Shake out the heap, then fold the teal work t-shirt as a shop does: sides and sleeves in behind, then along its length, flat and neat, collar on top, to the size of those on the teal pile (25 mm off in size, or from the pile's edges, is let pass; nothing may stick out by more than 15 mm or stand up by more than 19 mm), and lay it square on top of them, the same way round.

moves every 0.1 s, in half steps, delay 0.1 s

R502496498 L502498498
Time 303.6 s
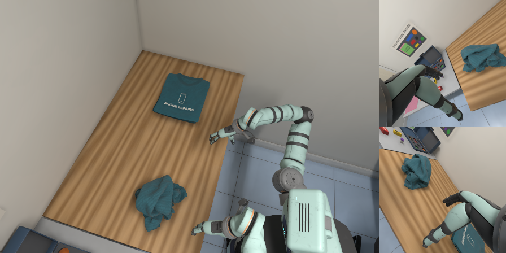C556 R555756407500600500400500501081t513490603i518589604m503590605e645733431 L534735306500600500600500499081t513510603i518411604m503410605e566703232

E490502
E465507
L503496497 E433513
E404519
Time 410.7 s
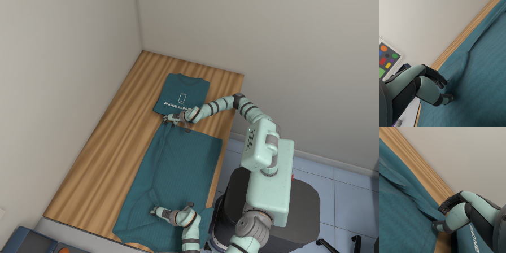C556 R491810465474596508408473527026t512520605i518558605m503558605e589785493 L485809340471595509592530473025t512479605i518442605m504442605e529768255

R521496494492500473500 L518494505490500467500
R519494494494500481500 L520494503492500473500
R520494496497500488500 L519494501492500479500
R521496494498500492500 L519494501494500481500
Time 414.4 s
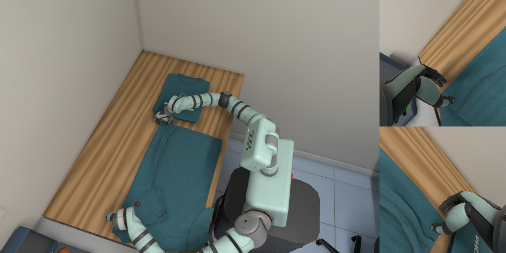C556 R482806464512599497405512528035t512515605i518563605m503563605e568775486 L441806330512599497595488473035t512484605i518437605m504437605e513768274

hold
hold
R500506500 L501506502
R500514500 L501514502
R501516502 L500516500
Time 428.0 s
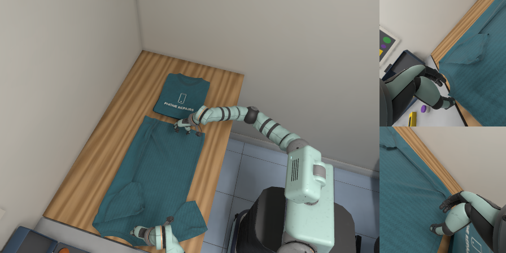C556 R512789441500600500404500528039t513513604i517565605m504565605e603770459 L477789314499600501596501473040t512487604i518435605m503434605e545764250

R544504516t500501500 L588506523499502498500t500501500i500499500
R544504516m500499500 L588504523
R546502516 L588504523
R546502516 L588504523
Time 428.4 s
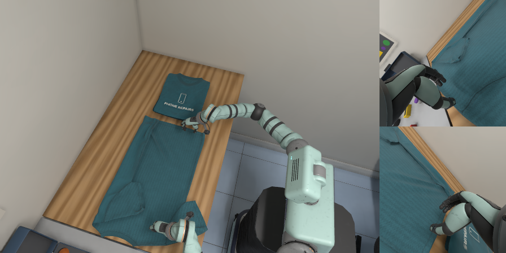C556 R522791445500600500404500528039t513514604i517565605m504565605e612770465 L496790319499600500596501472041t512487604i518434605m503434605e548763245

R546504516 L588504524m500499500
R544504516i500499500 L588502524
R544504516 L588502523
R546502516 L588504523
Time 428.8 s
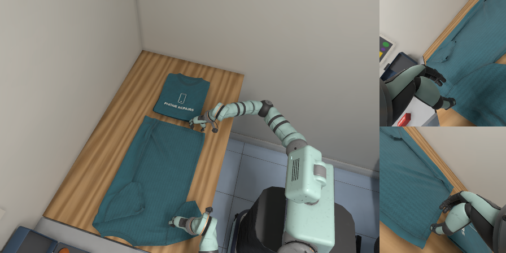C556 R532792449500600500404500528038t513514604i517565605m504564605e623769469 L515792325499600500596501472041t512488604i518434605m503433605e548761245

R544504514 L585506521
R528518509 L563518511
R511532503 L537532500
R504538499 L525538493
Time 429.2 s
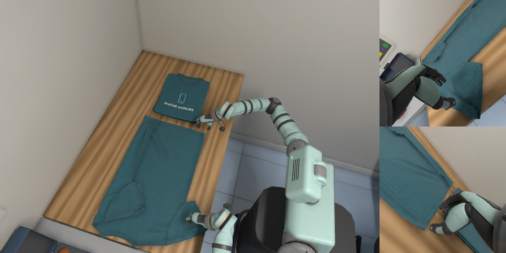C556 R539796452500600500404500528038t513514604i517564605m504564605e630769471 L530796328499600500596501472041t512488604i518434605m503433605e547761247

R502538499 L525538493
R504538499 L527538494
R506534498 L527534494
R504520499 L517520495
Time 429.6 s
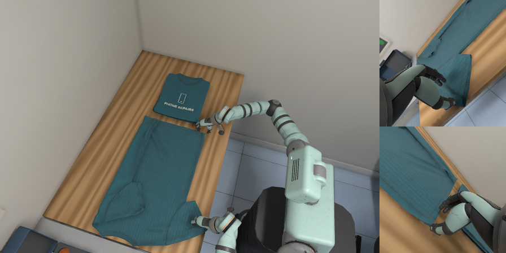C556 R539804452500600500404500528038t513514604i517564605m504564605e631772471 L535804327500600500596500472041t512488604i518434605m503433605e548765246

hold
hold
hold
R501504498501500502500 L502506499
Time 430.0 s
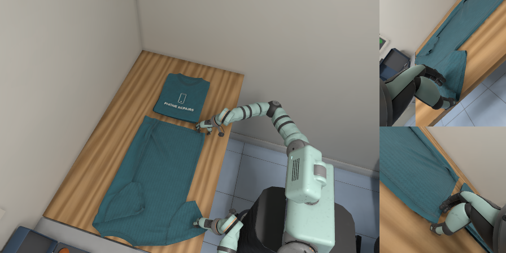C556 R539807452500600500404500528038t513514604i517564605m504564605e631774471 L537807327500600500596500472041t512488604i518434605m503433605e548767246

R501512498501500504500 L501514498501500502500
R501516496502500506500 L501516498
R499516496502500506500 L501516498
R499516498501500504500 L501518498501500502500
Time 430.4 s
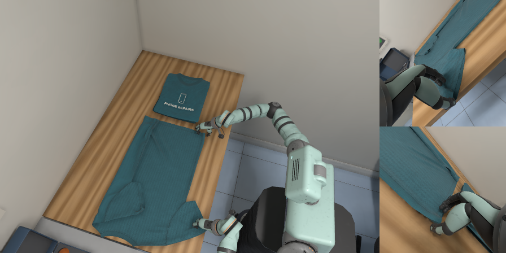C556 R539811451497600501404496528038t513514604i517564605m504564605e633776470 L537811326499600500596501472041t512488604i518434605m503433605e549770245

R501514496501500504500 L501516498
L501508498
R501500498
hold
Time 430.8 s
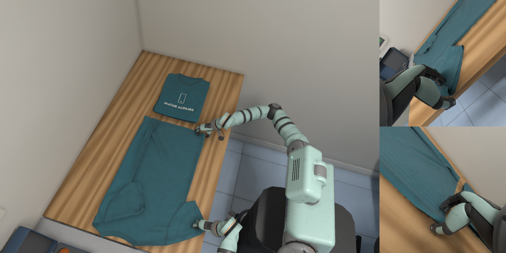C556 R539813451495600502404495528037t512514604i517564605m504564605e633778470 L537813326498600501596502472042t512488604i518434605m503433605e550772245

hold
Rt500505500i500496500m500495500 L500500500t500495500i500505500m500505500
hold
Ri500496500m500495500 Lt500495500i500505500
Rt501505500i500496500m500495500 Lt500496500i500505500m500504500
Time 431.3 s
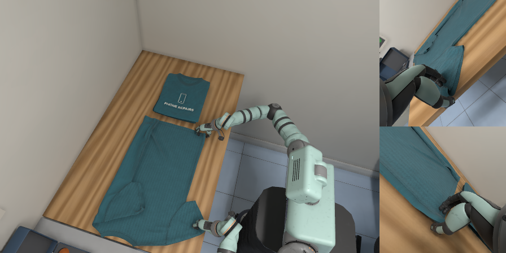C556 R539813451495600502404495528032t512516604i517561605m504561605e633778470 L536813326498600501596502472035t512484604i518437605m503437605e550772245

Rt501505500i500496500m500495500 Lt500496500i500505500m500504500
Ri500496500m500495500 Lt500496500i500505500m500504500
Rt500505500i500496500m500495500 Lt500496500i500505500m500504500
Rt500506500i500496500m500495500 Lt500496500i500506500m500504500
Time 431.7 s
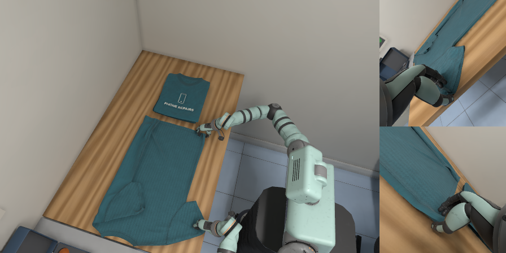C556 R539813451495600502404495528024t512519605i517556605m504555605e633778470 L536813326498600501596502472025t513479604i518441606m503441605e550772245

Rt500506500i500496500m500495500 Lt500496500i500506500m500504500
Rt500506500i500496501m500495500 Lt500496500i500506500m500504500
Rt500507500i500496501m500494500 Lt500496500i500507499m500504500
Rt500507500i500495500m500494500 Lt500496500i500507499m500505500
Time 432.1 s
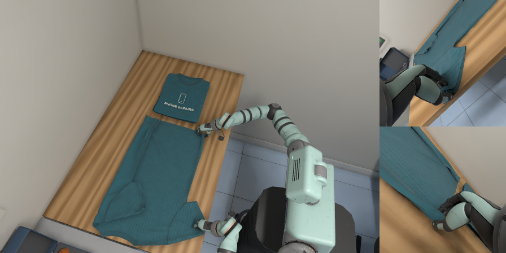C556 R539813451495600502404495528014t512524605i517551606m504549606e633778470 L536813326498600501596502472016t513475605i518446606m503446605e550772245

Rt500507499i500493499m500494499 Lt500496500i500507499m500505500
Rt500507499i500493499m500494499 Lt500496500m500504500
Rt500507500i500494500m500495500 Lt500495500i500505500m500504500
Ri500495499m500495500 Lt500495500i500505500m500504500
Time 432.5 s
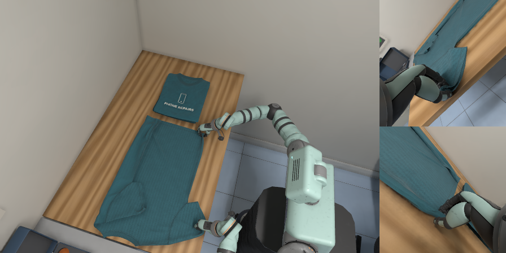C556 R539813451495600502404494528003t512529605i517545606m504544605e633778470 L536813326498600501596502472006t513470605i518452605m503451605e550772245

Rt500503499i500493498m500500499 Lt500495500i500505500m500504500
Rt501508498i500495499m500497499 Lt500495500i500506499m500505500
Rt501515495i499491497m500495498 Lt500494500i500503499m500505500
Rt502521492i499488495m500493497 Lt500493499i500501499m500505500
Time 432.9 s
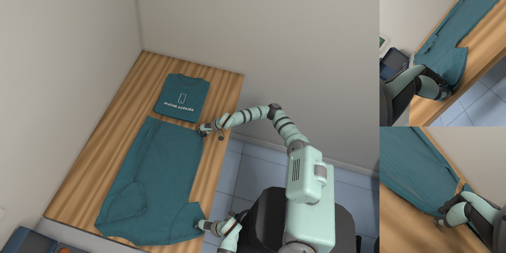C556 R539812451495600502404494528001t512529606i518543606m503543606e633778470 L536813326498600501596502472000t513467606i518455606m503455606e550772245

Rt502523492i499487495m501492497 Lt500495499m500506499
Lt500492498i499505499m500502499
Lt501486495i499509497m501503498
Ri494490496m500492496 Lt502480492i498513495m501505497
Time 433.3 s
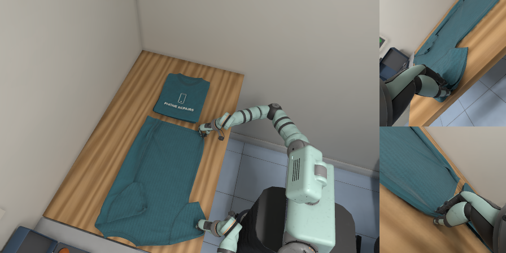C556 R539812451495600502404494528000t513529606i523540605m504543606e633778470 L536813326498600501596502472000t513466606i518454606m503457606e549772245

Rt502524491 Lt502479492i499514495m501506497
Rm500491496
Ri496489495
hold
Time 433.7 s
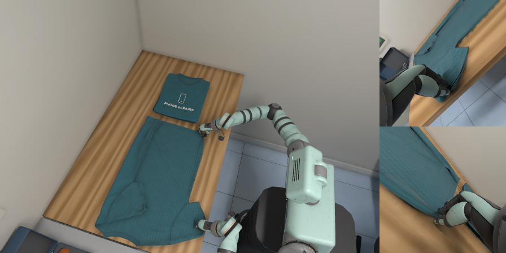C556 R539812451495600502404494528000t512529606i519541605m503543606e633778470 L536813326498600501596502472000t513465605i521457606m504457605e550772245

Rt503524491 Lt502479492i495512495m500507497
Ri501488495
hold
Lt503479492i498514494
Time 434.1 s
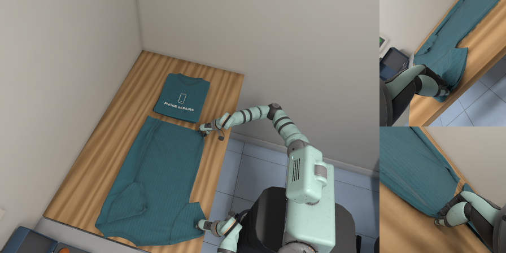C556 R539812451495600502404494528000t511529606i517541605m504543606e633778470 L536813326498600501596502472000t511465605i517456606m503457605e549772245

R504498499499500498500 L501498498498500494500
R506490498498500492500 L505486496493500483500
R512484497497500488500 L510478497493500477500
R519486494498500492500 L515480496494500479500
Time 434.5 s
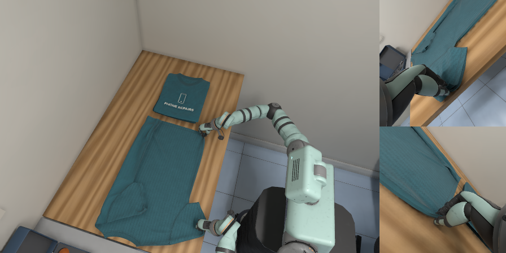C556 R539811451499600501404498528000t511529606i518541605m504543606e632777470 L537811326506600498596493472000t511465605i517455606m503456606e549770245

R523492493498500494500e504498501 L521486492495500483500
R523494493498500494500 L522490491496500485500
R523496493498500494500 L521492492496500485500
R523498493498500494500 L519494493496500485500
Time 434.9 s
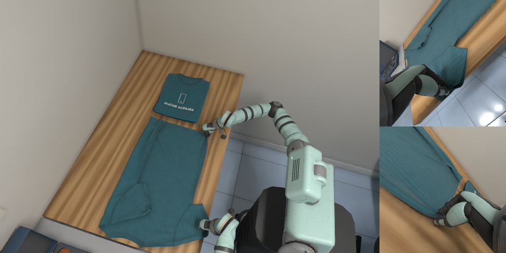C556 R545810449504600499404504528000t511529606i518541605m504542606e635774471 L542809324521598494594478473000t511464605i517455606m503456606e548764246

R524496495498500494500 L519494493496500485500
R524496495498500494500 L519494493496500485500e499500502
R519496494498500494500 L517494493496500487500
L510496497498500492500
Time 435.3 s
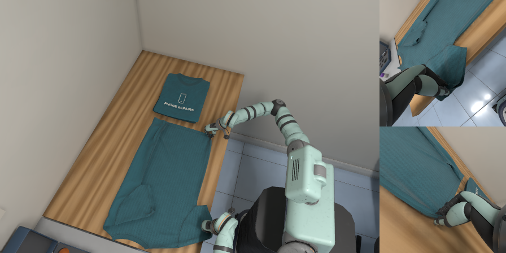C556 R549810448508600498404508528000t511529606i518541605m504542606e637771472 L546808323532594491591467474000t511464605i517455606m503456606e547762246

R503498497
hold
hold
R502496499 E500496
E500479
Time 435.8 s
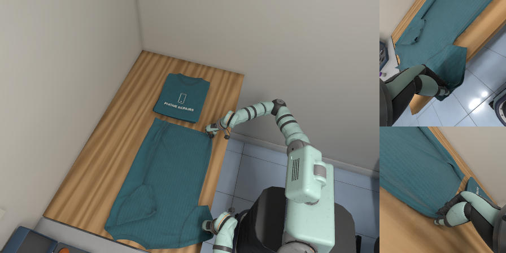C556 R550810448508600498404509528000t511529606i518541605m504542606e637771472 L546808323533594490590466474000t511464605i517455606m503456606e547762246

E500456
E500444
E500452
hold
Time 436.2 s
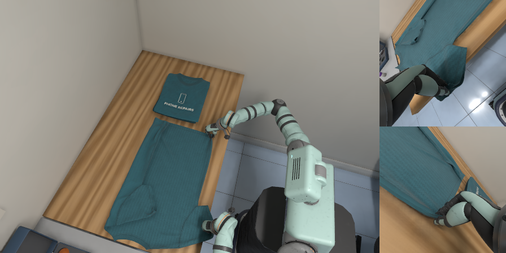C556 R550810448508600498404509528000t511529606i518541605m504542606e637771472 L546808323533594490590466474000t511464605i517455606m503456606e547762246

hold
hold
hold
hold
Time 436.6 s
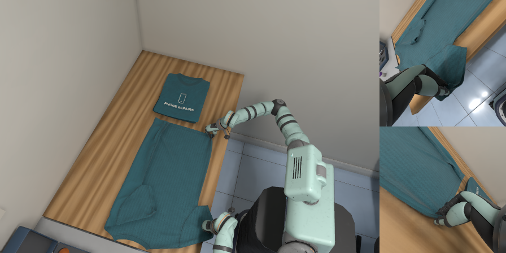C556 R550810448508600498404509528000t511529606i518541605m504542606e637771472 L546808323533594490590466474000t511464605i517455606m503456606e547762246

hold
L501496498
R500496500 L496488499501500504500
R496494501499500498500 L488476503502500508500
R492486502499500496500 L479458506503500510500
R492480500 L471446508503500510500
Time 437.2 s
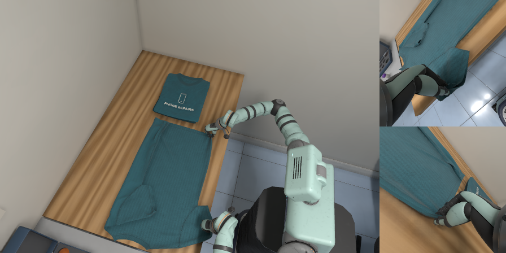C556 R548809449510599497405510528000t511529606i518541605m504542606e635771472 L543803324528596491592471473000t511464605i517455606m503456606e547759246

R490478501499500498500 L467444509503500510500
R490480503499500496500 L465446508503500510500
R488480503499500496500 L463450509503500510500
R488480503 L463452511503500510500
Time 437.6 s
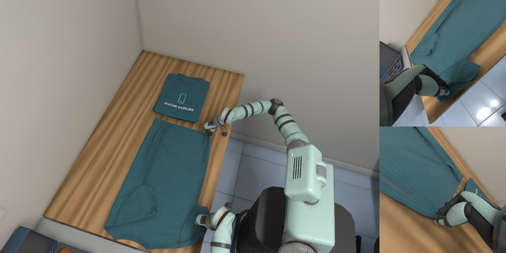C556 R546805449512599496405513528000t511529606i518540605m504542606e632770472 L535791326521597493594478473000t511464605i517455606m503456606e546753248

R488482503499500498500 L462454511503500512500
R488482503499500496500 L462456511503500512500
R488482501 L460458512503500510500e490502517
R486484502499500498500 L458458512503500510500
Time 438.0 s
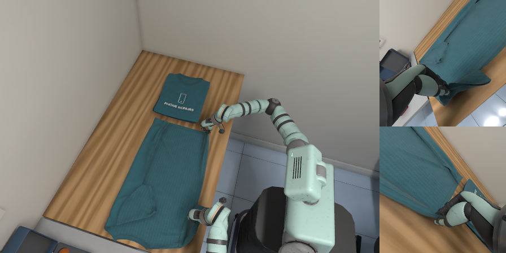C556 R543802450514599496405515528000t511529606i518540605m504542606e628769471 L525782329514599495595485472000t511465605i517455606m503456606e544751251

R485484504499500496500 L454458513503500510500
R485484504 L451460512503500512500
R485484504499502498500 L450464514503500512500
R484486503 L446466516503500510500
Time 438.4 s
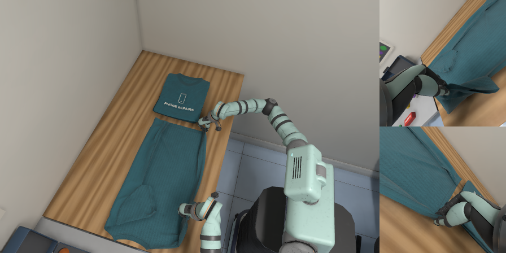C556 R539799451517598495406518528000t511529606i518540605m504542606e623768470 L514774332507600497596493472000t511465605i517455606m503456606e542750255

R483486505501500498500 L440468517503500510500
R481488506499500496500 L439476518505500511500
R480496504499500496500 L437494518505500511500
R480504504 L436514516503500512500e487542535
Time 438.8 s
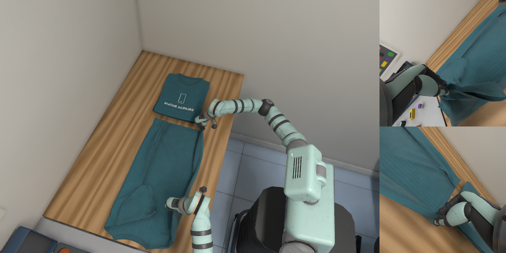C556 R535797452519598494406520528000t511529606i518540605m504542606e619768468 L501769336501600500596499472000t511465605i517456606m503456606e540751260

R481506506499500498500 L440526515503500512500
R483506505499500498500 L444530516503500512500
R484508503499500498500 L448532515503500512500
R485508504499500498500 L452534514503500512500
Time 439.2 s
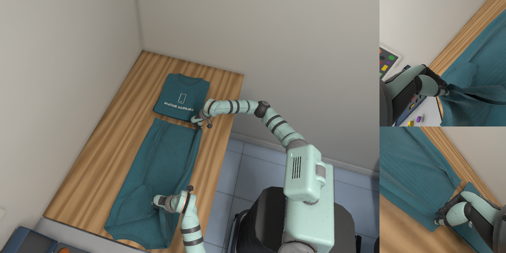C556 R531800454521597493407522528000t511529606i518540605m504542606e615769466 L487775340494600502596506472000t511465605i517456606m503456606e538758267

R487510504499500498500 L456538513503500512500
R487510504501500498500 L458540512503500512500
R488510501501500496500 L460540512503500512500
R488510501 L460540512503500510500
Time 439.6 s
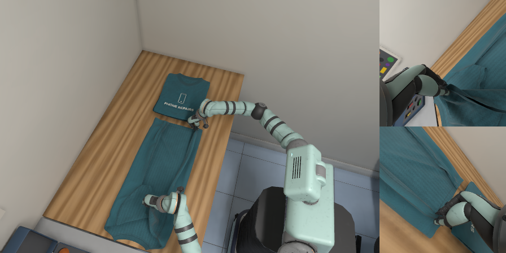C556 R527803455524597493407525528000t511529606i518540605m504542606e610771464 L475785344485599504595515472000t511465605i517456606m503456606e538767272

R488510503499500498500 L462542511
R488512503499500498500 L462542511
R490514503499500498500 L463544511
R490514501499500496500 L465548510
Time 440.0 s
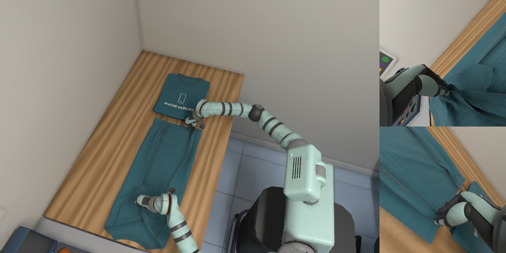C556 R524807456526596492408527527000t511528606i518540605m504542606e607772462 L466795346484599504595517472000t511465605i517456606m503456606e538771278

R490512501 L467550509
R490508501499500498500 L469550509
R492502502499500498500 L473536508
R494498502499500498500 L478520504
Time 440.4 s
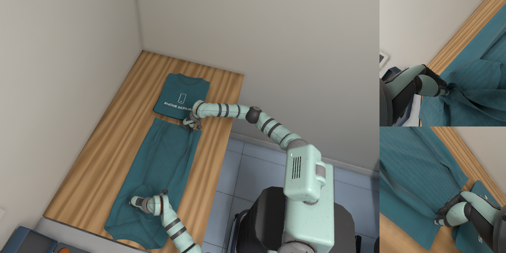C556 R521809457529595491409530527000t511528606i518540605m504542606e603773459 L458806349484599504595517472000t511465606i517456606m503456606e538774285

L490506501
L500498500
hold
hold
hold
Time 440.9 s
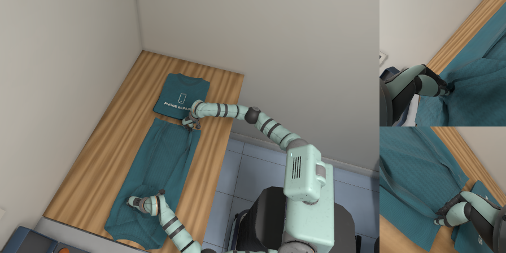C556 R521809457529595491409530527000t511528606i518540605m504542606e603773459 L457807349483599504595517472000t511465606i517456606m503456606e538774287

hold
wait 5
R494496502497500490500 L496496501501500504500
R487498504494500481500 L490496503502500508500
R484500503494500479500 L488498501503500510500
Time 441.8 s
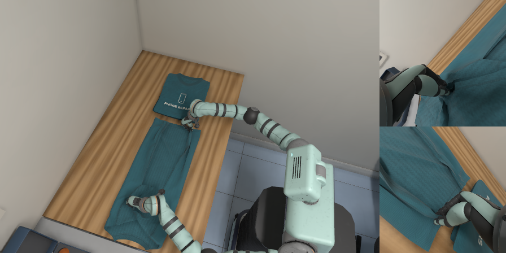C556 R519809457536593489411538526000t511528606i518540605m504542606e598771456 L455807350481598505594520472000t511465606i517456606m503456606e538774287

R484498503494500481500 L489498499503500510500
R484498503497500482500 L490496501503500510500
R488498501497500482500 L490496503503500510500
R496496499497500488500 L496496501
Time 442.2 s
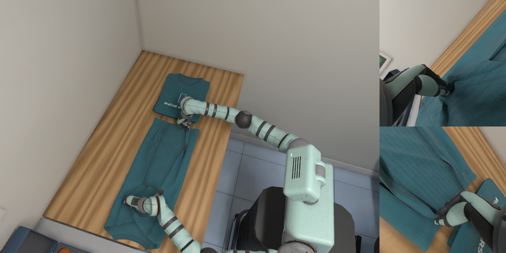C556 R516810459549586485418552524000t511528606i518540605m504542606e585766445 L452807351474596507592527473000t511465606i517456606m503456606e538774288

hold
hold
hold
hold
